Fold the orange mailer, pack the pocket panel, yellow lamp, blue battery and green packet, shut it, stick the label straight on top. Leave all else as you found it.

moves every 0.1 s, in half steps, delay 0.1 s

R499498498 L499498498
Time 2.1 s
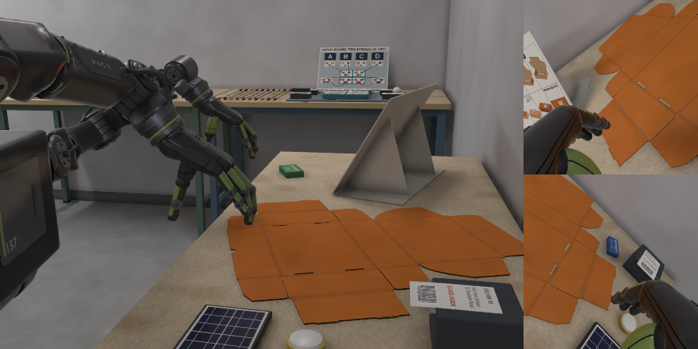C515 R478570456500600500600500496096t515488623i521606624m504606625r487607622l472604602e426506384 L476574576499600500400499504096t515512623i521394624m504394625r487393622l472396602e392561605

R499494498 L499494498
R501486498e499486502 L501484498e500486500
R501472498e501470502 L501470498e500474500
R499460498e502460501 L501458498e500462500
R498450499e500456500 L499450498e498450499
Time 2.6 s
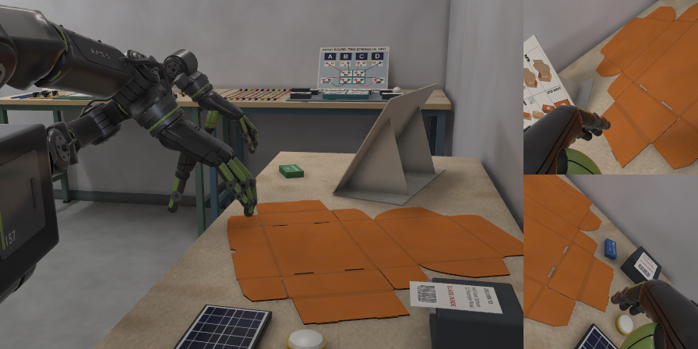C515 R478566456500600500600500496096t515488623i521606624m504606625r487607622l472604602e426503385 L476569576499600500400499504096t515512623i521394624m504394625r487393622l472396602e392558605

R499448498e498456501 L499446498e498446499
R499454498e499458502 L499452498e500454500
R499458498e502460501 L501458498e500462500
R501456498e501458502 L501456498e500460500
R501456498e499456502 L500456500e500460500
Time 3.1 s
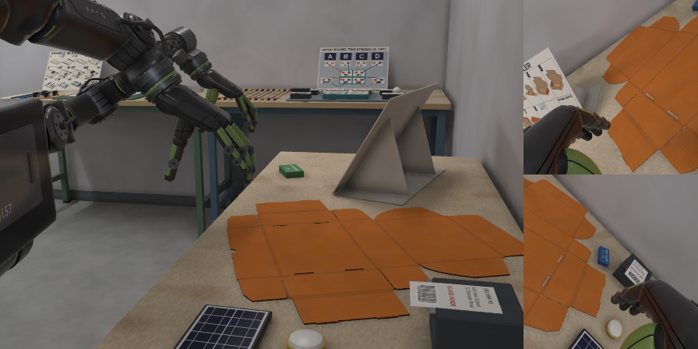C515 R478553456500600500600500496096t515488623i521606624m504606625r487607622l472604602e426492384 L476556576499600500400499504096t515512623i521394624m504394625r487393622l472396602e391544605

R499458498e501458502 L499456498e500462500
R499458498e501458502 L499456498e502462501
R499456498e499458502 L499454498e500460500
R499460498e501460502 L499458498e500462500
R498460499e501460502 L499460498e500464500
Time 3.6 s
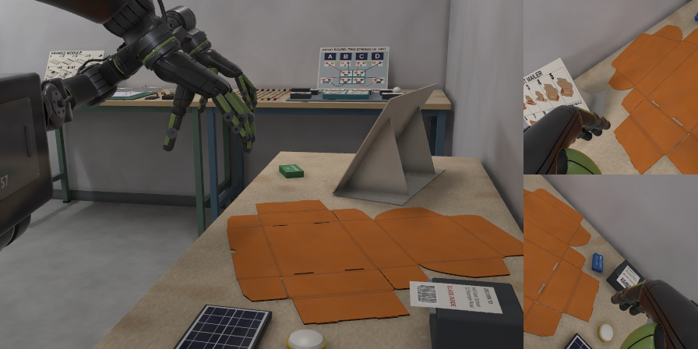C515 R478541455500600500600500496096t515488623i521606624m504606625r487607622l472604602e426480384 L476545576499600500400499504096t515512623i521394624m504394625r487393622l472396602e391533605

R498464499e501460502 L499464498e502470501
R499474498e504466501 L499474498e504484501
hold
hold
hold
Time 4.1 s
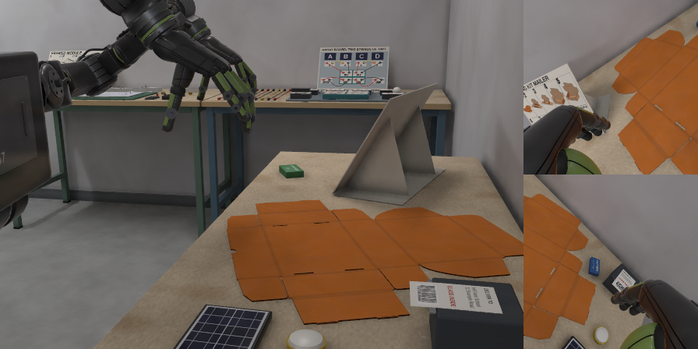C515 R478536456500600500600500496096t515488623i521606624m504606625r487607622l472604602e426471384 L476539576499600500400499504096t515512623i521394624m504394625r487393622l472396602e392526605

hold
hold
hold
B500504499
B501512498
B502521496
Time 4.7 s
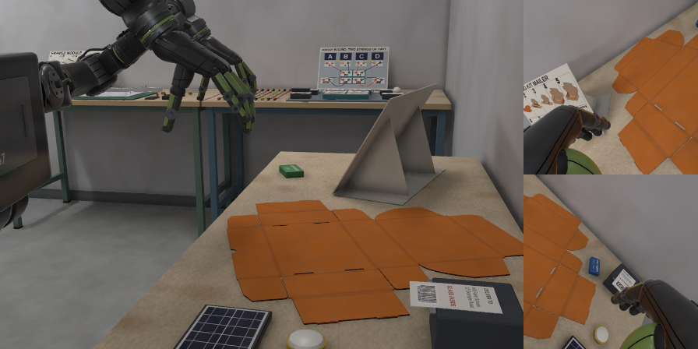C515 R478535455500600500600500496096t515488623i521606624m504606625r487607622l472604602e426472385 L476539576499600500400499504096t515512623i521394624m504394625r487393622l472396602e392526605

B503529494
B504536493
B505542492
B505547490
B506552489
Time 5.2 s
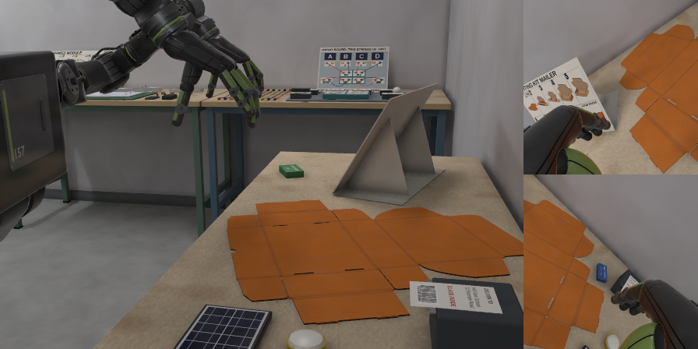C515 R480535470500600500600500494096t515488623i521606624m504606625r487607622l472604602e427472400 L481539590499600500400499507096t515512623i521394624m504394625r487393622l472396602e398526621

B506555489
B506557489
B506558488
B506558488
B506557488
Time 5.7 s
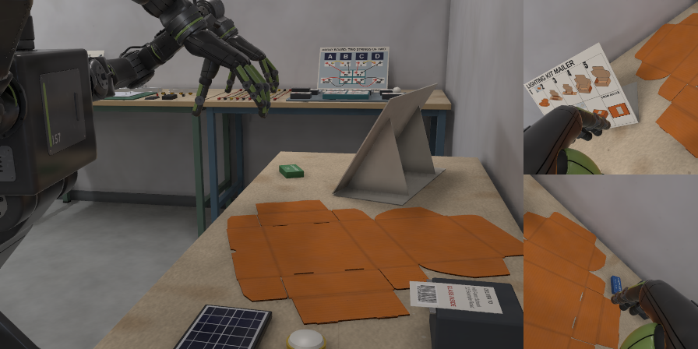C515 R485535496500600500599500490096t515488623i521606624m504606625r487607622l472604602e429471428 L491539616499600500401499511096t515512623i521394624m504394625r487393622l472396602e409526650

B506553489
B505548490
B505543492
B504538493
B503531494
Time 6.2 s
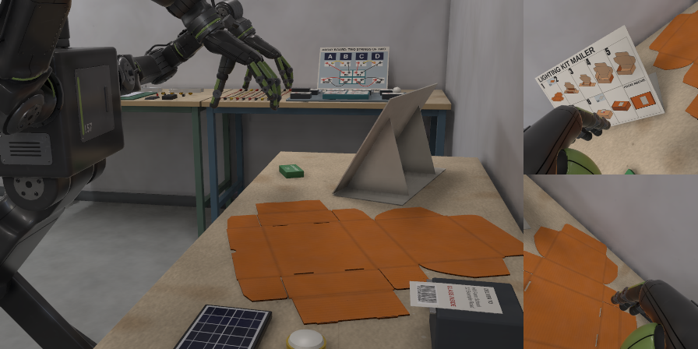C515 R490535519500600500599500486096t515488623i521606624m504606625r487607622l472604602e431472453 L501539639499600500401499515096t515512623i521394624m504394625r487393622l472396602e420526676

B502523495
B502514497
B501506499
hold
hold
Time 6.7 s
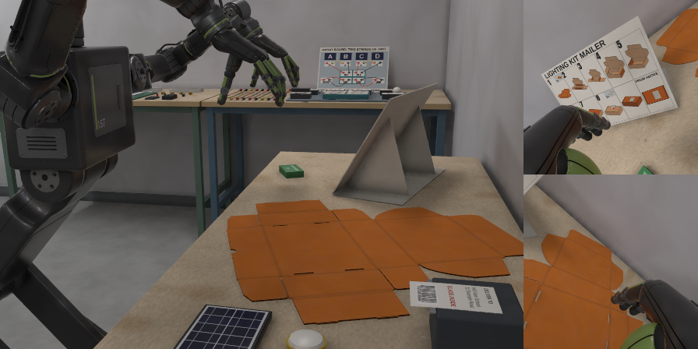C515 R493535528500600500599500484096t515488623i521606624m504606625r487607622l472604602e432472463 L505539648499600500401499516096t515512623i521394624m504394625r487393622l472396602e425525687

hold
hold
hold
hold
hold
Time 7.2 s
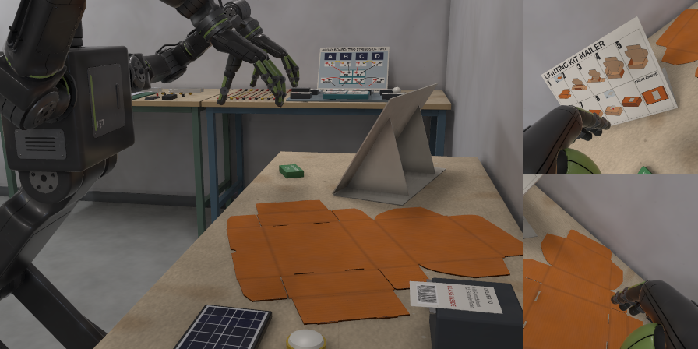C515 R492535528500600500599500484096t515488623i521606624m504606625r487607622l472604602e433471464 L505539648499600500401499516096t515512623i521394624m504394625r487393622l472396602e425526686

hold
hold
E499500
E484503
E459507
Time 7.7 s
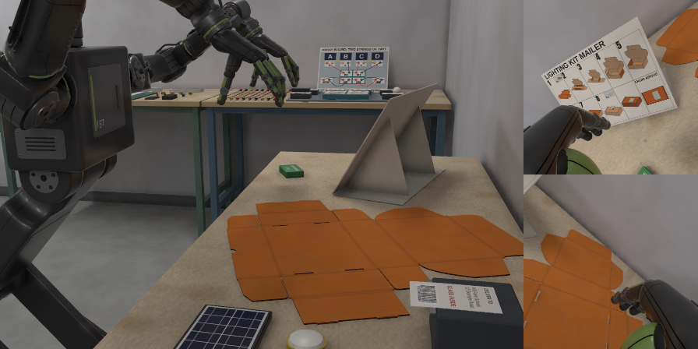C515 R492535528500600500599500484096t515488623i521606624m504606625r487607622l472604602e433472463 L505539647499600500401499516096t515512623i521394624m504394625r487393622l472396602e425526686

E436511
E429513
E445510
hold
hold
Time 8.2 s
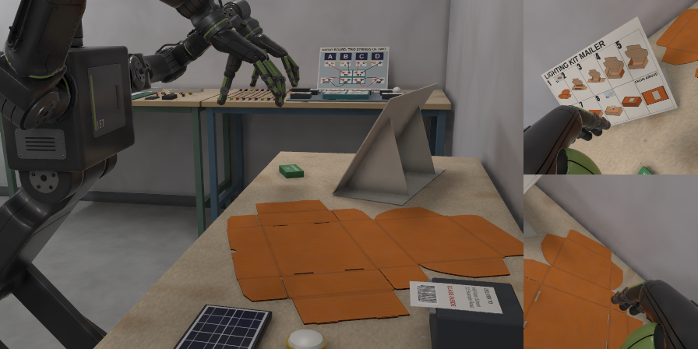C515 R492535528500600500599500484096t515488623i521606624m504606625r487607622l472604602e432472463 L505539647499600500401499516096t515512623i521394624m504394625r487393622l472396602e425526686

hold
hold
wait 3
Rm500497500
Ri498500500m500480498r500487501l500497502
Ri496500500m501453483r500460494l502476507
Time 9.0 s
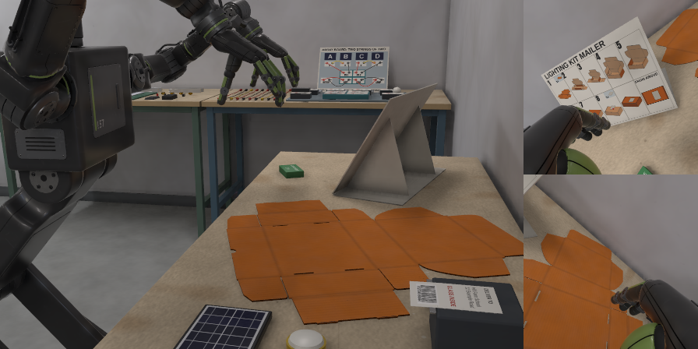C515 R492535528500600500599500484096t515488623i521606624m504604625r487606622l472604602e433472463 L505539648499600500401499516096t515512623i521394624m504394625r487393622l472396602e425526686

Ri495500500m502445459r502440468l506444494
Rm502462455r503450451l507440465
Ri498500500m501486468r503477455l504464454
Rl501492468
Rl500501486
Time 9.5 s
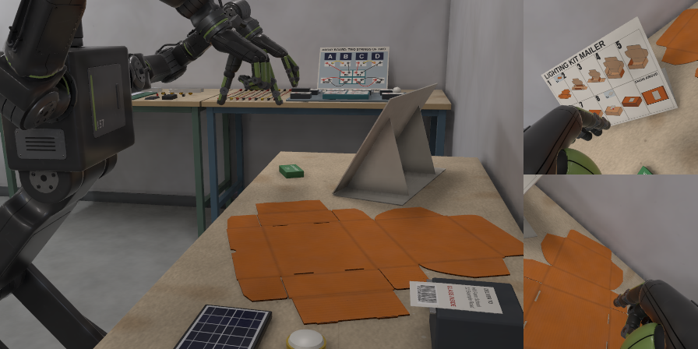C515 R492535528500600500599500484071t515488623i516605624m506544576r490540572l478538568e432472464 L505539648499600500401499516096t515512623i521394624m504394625r487393622l472396602e425526686

Rr500500497
Rl501500497
hold
Re500500500 Le506510499
hold
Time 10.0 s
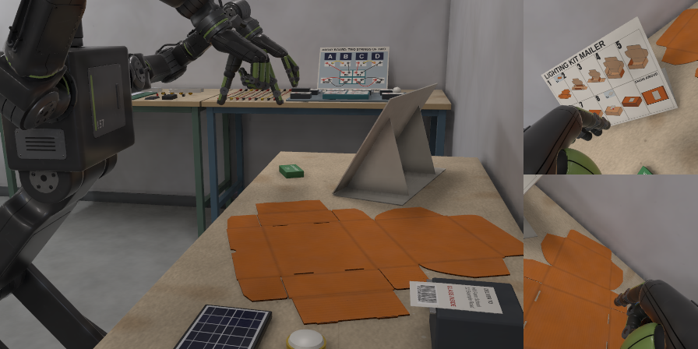C515 R492535528500600500599500484072t515488623i515606624m506544574r490540567l479539560e432472464 L505539648499600500401499516096t515512623i521394624m504394625r487393622l472396602e425526686

Le514520498
Le521532495
Le525538492
R495512497500498500500t500511501i500489501 L504508477500506500500t500489501i500511501m500512500r500512500l500509505e531534489
R493530495500492498500t500512501 L512520439498518498500e542534483
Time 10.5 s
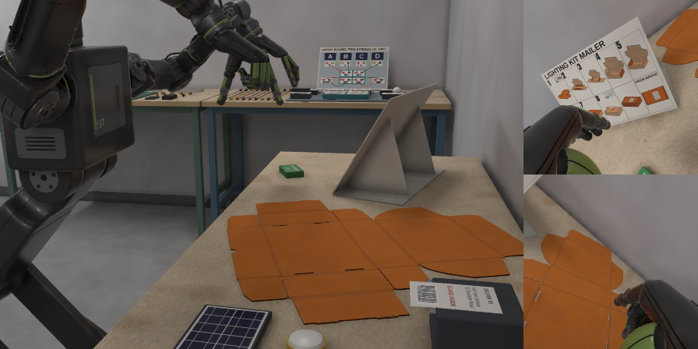C515 R492536528500600500599500484071t515488623i515605624m506544574r490540566l479539560e433471464 L505539647499600500401499517096t515512623i521395624m504394625r487394622l472396602e429533685

R491546493501488496500t500513500i500487499 L520530412497528496500t500487501i500513500m500512500r500511500l501509504
R489550494501488496500t500509496i500487488 L525534403497530494500t500488500i500511500m500512500r500512500l501509503
R489552494501488496500t500511490i500485483 L524536401497530496500t500488500i500512500m500512500r500512500l500508502
R489550496501488496500t501512484i501489486 L523536403497530496500t500489500i500512500m500512500r500512500l500516501
R489550496501488496500t501510486i501497493 L521534405495530495500t500489500i500512500m500512500r500512500l500514501
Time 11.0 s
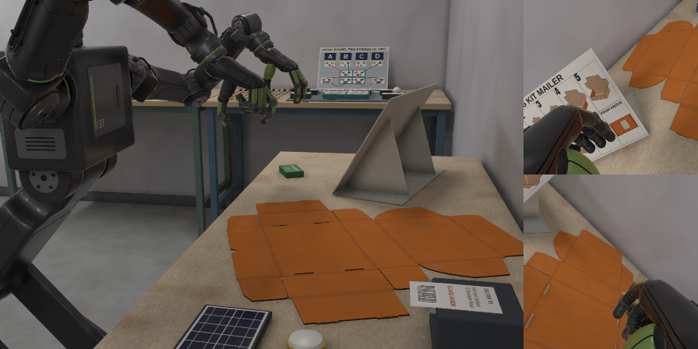C515 R490549527503600500600497495037t515509618i516579611m506544574r490540566l479539560e435476460 L512548623501600497409502542059t515491624i521417625m504416625r488415622l472413609e444544678

R487550496501486494500t500505492i500499498e511520490 L521534405495530495500t500490500i500512500m500512500r500512500l500512500
R487550494499486494500t499502498i500499499r500500499 L521534405497530496500t500491500i500512500m500512500r500512500l500512500
R489548494499488496500t500501499i500499500 L521534405497530496500t500491500i500512500m500512500r500512500l500511500
R489550494501488496500 L523536405495530495500t500490500i500512500m500512500r500512500l500511500
R489550496501488496500 L523536405495528495500t500489500i500506500m500506500r500506500l500506500
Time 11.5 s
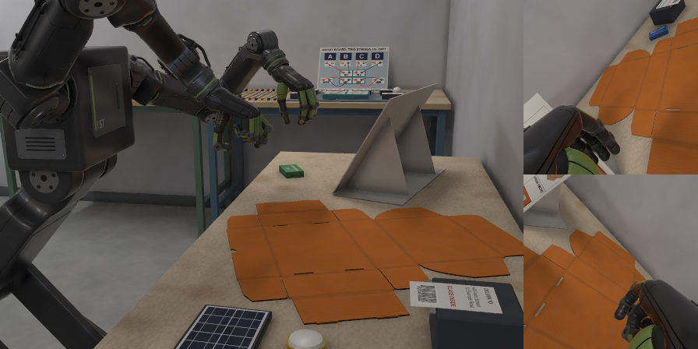C515 R488563526507600501599493508028t516517607i516576607m506544574r490540566l479539560e438482456 L518558597503600493425507566026t515476625i521436626m504435626r487434622l472434609e458555664

R489550496501488496500 L521536405497528496500t500495500m500501500r500505500
R489550494501488496500e514536488 L521534405497530496500t501491497i500507498m500504498
R489550494501488496500 L523534405495530495500t500496500i500502500m500503500
R489548496499486496500 L523534407495530495500t500492498i500504499m500503499
R489548496499488496500 L523534407497530494500t501485495i499507498m500503499
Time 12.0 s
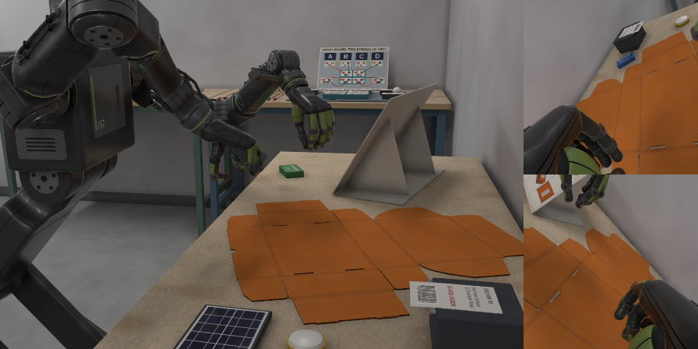C515 R485577525510599503597489520027t516518606i516576607m506544574r490540566l479539560e443493453 L525569571504599489447512584007t516464624i521444625m504442625r487441622l472439609e468562647

R489550496501488496500 L521534405497528494500t500501500i500498500m500499500
R489552496501490496500e510566476 L521536405495528495500t499506502m500499501
R491552495502492498500e506574473 L523538407495530497500
R495550497500494498500e505576479 L520552422497526496500
R498550498e506568489 L513570445497518496500
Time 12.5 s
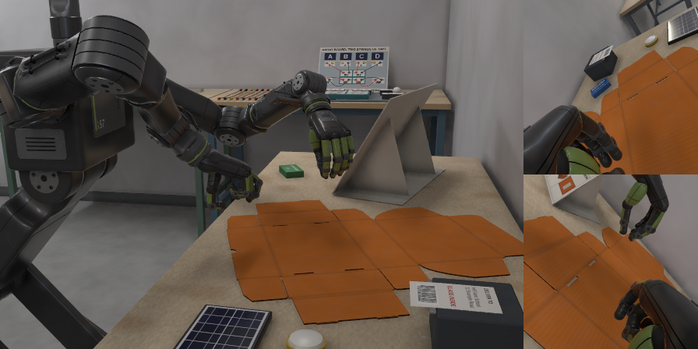C515 R483592524512599504595487529027t516518606i516576607m506544574r490540566l479539560e446509447 L532580545503599484472516595007t515464624i521442625m504442625r487441622l472439609e476564626

R498538500e506546497 L507562470
R496518503e504518499 L501530492498502498500
hold
hold
hold
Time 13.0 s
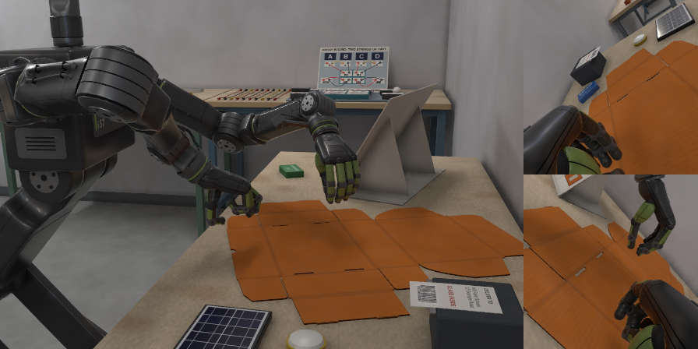C515 R483599524513599504594486530027t516518606i516576607m506544574r490540566l479539560e447518446 L533590539504598483478517596008t515465624i521442625m504442625r487441622l472439609e476567619

L500498500
hold
R500494502
hold
hold
hold
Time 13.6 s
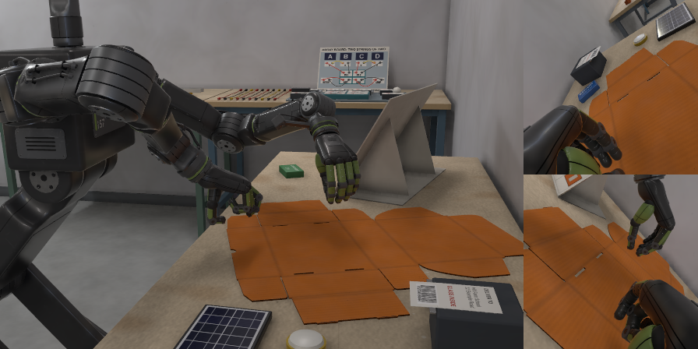C515 R483598524513599504595486530027t516518606i516576607m506544574r490540566l479539560e447518446 L533590539504598483478517596008t515465624i521442625m504442625r487441622l472439609e476568619

R492532499 L496522501
R485562496500498500500 L494548501
R489556498e496562490 L492560501
R496534499e492548491 L494554501e492518499
R498526500e495532497 L494544501e487516496
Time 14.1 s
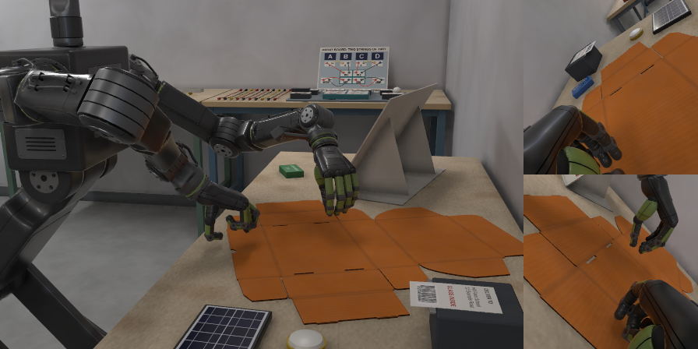C515 R481608524513599504594487531027t516518606i516576607m506544574r490540566l479539560e447527445 L532599539504598483478518596008t515465624i521442625m504442625r487441622l472439609e473572619

R498522500e501522504 L498528502
R498516500e501516504 L498526500
Re500510500 L500524502
Rt501498501 L500526500
Rt502497501
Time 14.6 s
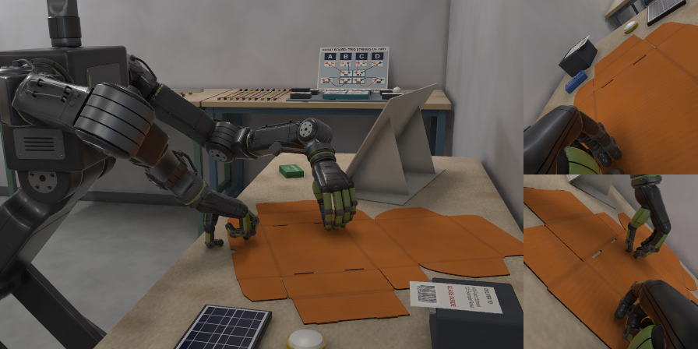C515 R481611524513599504594487531026t515519606i516576607m506544574r490540566l479539560e447531445 L532606540505598482478518596006t516463623i521442625m504442625r487441622l472439609e471574619

L500524498502500502500t499503502
Rt503496501 Lt499504502
R502512498
R508508499t503496502 L500526498t498505502
R514504500t503496502 L497528496
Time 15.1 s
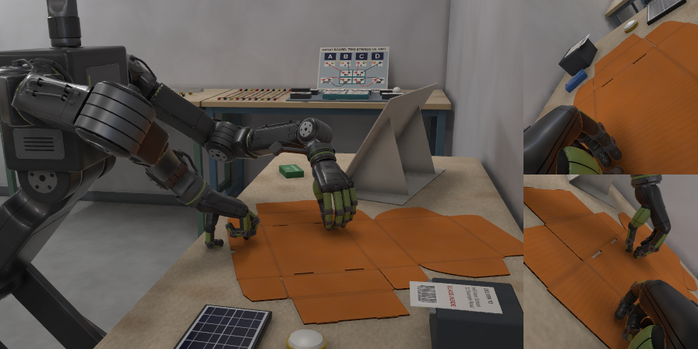C515 R481611524513599504594487531026t515519606i516576607m506544574r490540566l479539560e447531445 L532606540504598483478518596005t516462624i521442625m504442625r487441622l472439609e472574619

R518504501t503497501 L493530497t498506502
R523506502 L489530498
R525506502 L486530498t499506501
R523508502t500501500 L485530496
R514508500t499501500 L488530498t503507502
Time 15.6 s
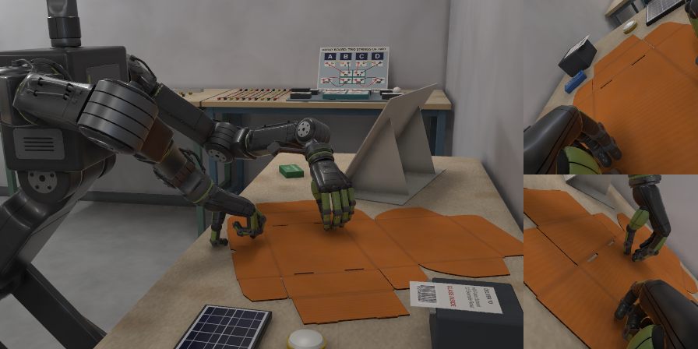C515 R485610524512599504594487531030t518515607i516576607m506544574r490540566l479539560e448530446 L531605539505598483478518596006t511463624i521442625m504442625r487441622l472439609e471575619

Rt499502499 Lt506507502
R510508498t499503499 Lt509507503
Rt498504499 Lt510508503
R510506498 L494528499t512508503
R514502498t498505498 L492528499t513508503
R518498497t497505498 L488530498t514509503
R518496497t497506498 Lt515509503
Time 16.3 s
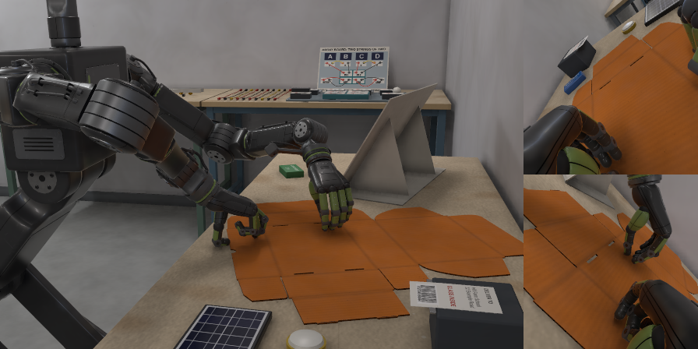C515 R485610525512599504594488531031t518514607i516576607m506544574r490540566l479539560e448530446 L530605539506598483478518596006t509463624i521442625m504442625r487441622l472439609e471575620

R518494497t496506498 Lt517509502
R516492499t496507497 Lt518509502
R516488499501502496500t496508496e503490504 Lt518510502
R514482502503500491500t497507496 Lt514512503
R514476502504500485500t497507496
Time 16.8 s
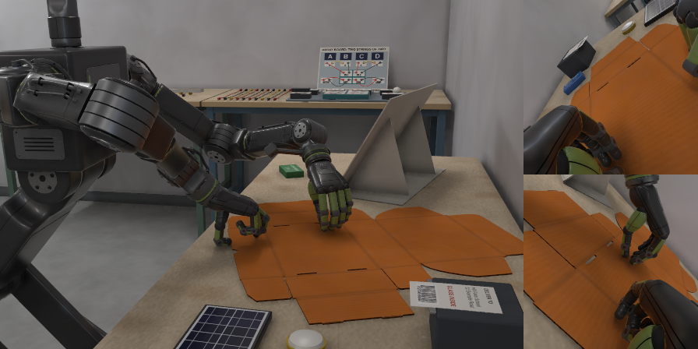C515 R486610524512599505594487530030t516515608i516576607m506544574r490540566l479539560e448529446 L530606539506598483478518596005t515461623i521442625m504442625r487441622l472439609e470575620

R510476500505500481500 Lt508513503
R512472500508500474500 Lt507515503
R516466499509500468500t499505496 Lt506516504
R518462501510500464500 L492528501t505516504
R514464502511500468500t501500499e482522489 L496528503t504517504
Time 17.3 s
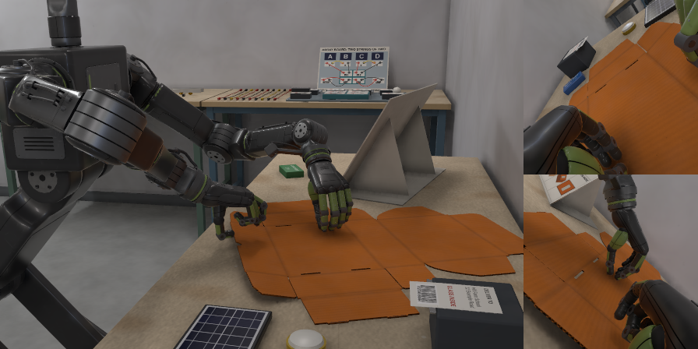C515 R488603524531594510590467529025t514520605i516576607m506544574r490540566l479539560e443533442 L529606539505598482478518596004t520461623i521442625m504442625r487441622l472439609e470575620

R514464502510500472500t502495502 L501528504t502517504
R521464503505500483500 L503528506t500518504
R527468504501500496500 L505526505t498518503
R535470506499500506500 L505526507t496518503
R542476507496500511500 L508526509t492518503
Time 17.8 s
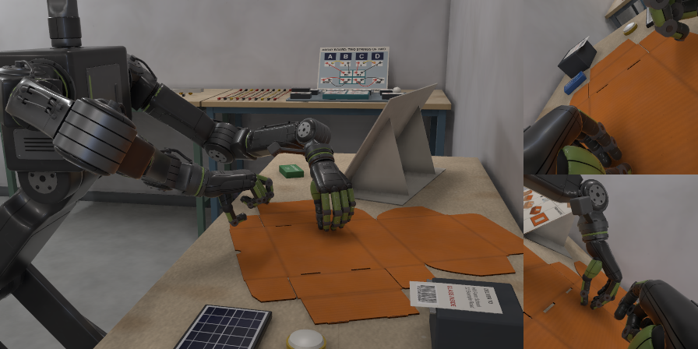C515 R494593525549586516582449526027t516518606i516576607m506544574r490540566l479539560e441535440 L531605538504598482478518596006t525463624i521442625m504442625r487441622l472439609e471575619

R544480509494500515500e525454518 Lt489517503
R544488509495500517500e524454522 Lt487517502
R546494511e524468524 Lt485517502
R546502511 Lt483517502
R546508509
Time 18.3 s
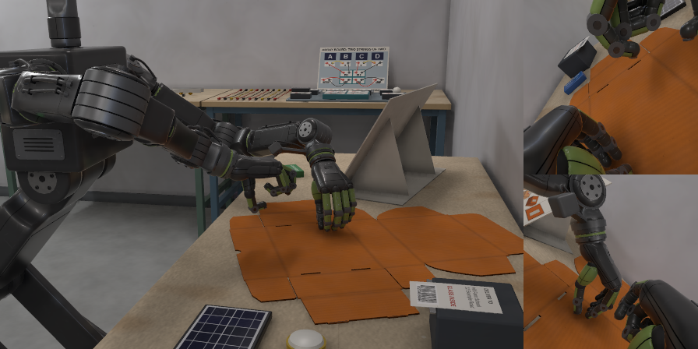C515 R505589527539591513587459528027t516518606i516576607m506544574r490540566l479539560e447525445 L531605538503598482478518596007t525464624i521442625m504442625r487441622l472439609e471574618

R544514507 Lt482517502
R539518506 Lt481517501
R535524506 Lt480517501
R531526505 Lt480516501
R525526504 Lt485514501
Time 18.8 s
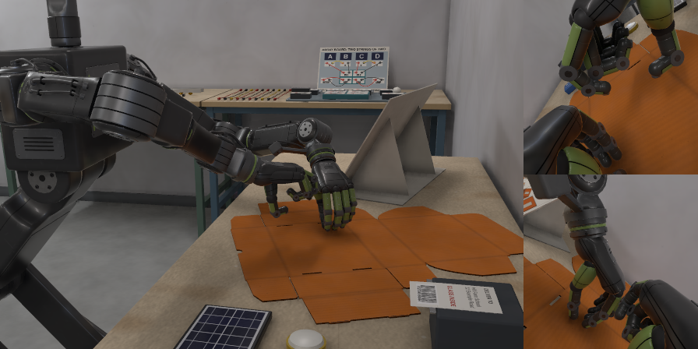C515 R516594528539591512587459528027t516518606i516576607m506544574r490540566l479539560e451527450 L531605538504598482478518596009t515466624i521442625m504442625r487441622l472439609e472574618

R514516502
Lt486513500
Lt487513500
hold
Lt487513500
Ri500501500 Lt488512501i500500501
R504502501
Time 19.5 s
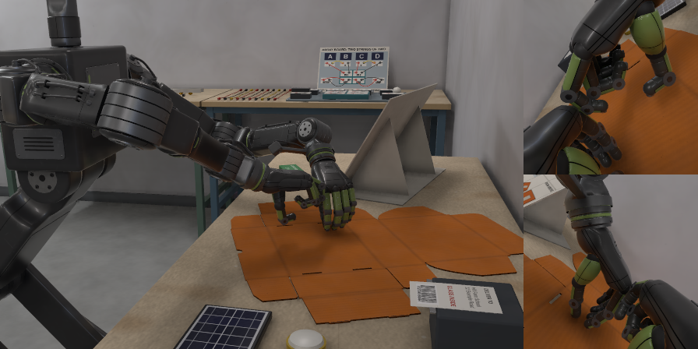C515 R519597529539591513587459528027t516518606i516576607m506544574r490540566l479539560e453530451 L531605538504598482478518596009t514466624i521442625m504442625r487441622l472439609e472574618

R506502501e502494502
Re502492502 Lt488512501
Lt488512500i500500499
hold
Lt489512500
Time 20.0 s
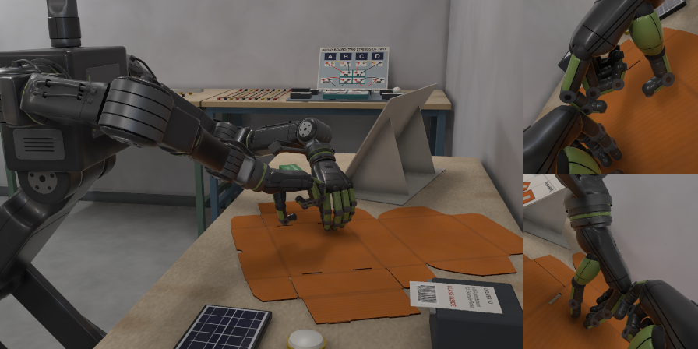C515 R520597529539591513587459528027t516518606i516576607m506544574r490540566l479539560e453529452 L531605538504598483478518596008t514465624i521442625m504442625r487441622l472439609e472574618

R505504491497494505500 L505522507t489511501
R510508472494482511500 L505516507
R513510455490474514500 L503512506
R510510452490472514500 Lt492510502
R509508454490472516500 Lt495509502
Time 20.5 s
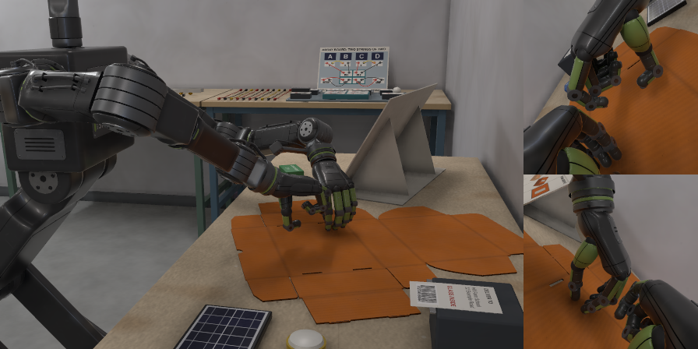C515 R521599522530595512585467542027t516518606i516577607m506544574r490540566l479539560e451525449 L532605538504598483478518596010t510466624i521442625m504442625r487441622l472439609e472574618

R509508456490470516500 Lt496508501
R509506458490470514500 L501514508t497508501
R509508456490472514500 Lt498508501
R510504464492474511500e516464534 Lt498508501
R508502472493480509500e508494513 Lt499507502
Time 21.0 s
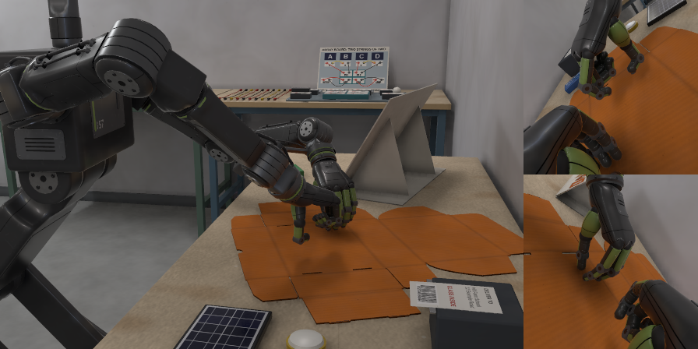C515 R524602509514598510573483566027t516518606i516577607m506544574r490540566l479539560e452510454 L532605539504598483478518596009t511466624i521442625m504442625r487441622l472439609e472574618

R504504473493484509500e502508500 Lt499507502
R503508471491486509500e504514499 Lt500507502
R505520471491484509500e506528499
R505536471493482509500e510548498 Lt501507501
R503544479495486507500e508554497
